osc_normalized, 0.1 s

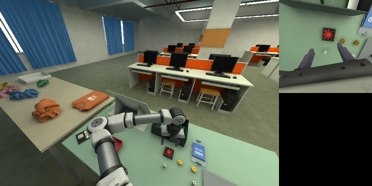R 610 -107 130, 0 0 -100, 3 -100 0, 70. Base. Camera 259 15 671, 85 14 -51, 16 -99 0

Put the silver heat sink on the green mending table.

[0.143, -0.033, 0.040, 0.002, 0.002, -0.303, -0.28, 0.000, 0.000, 0.000]
